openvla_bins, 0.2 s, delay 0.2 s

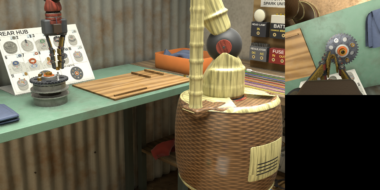R -344 -126 1605, 2 96 28, -88 15 -45, 13. Base. Camera 1306, -1 -96 -27

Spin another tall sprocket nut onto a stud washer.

126 129 135 128 128 128 19 128 128 128
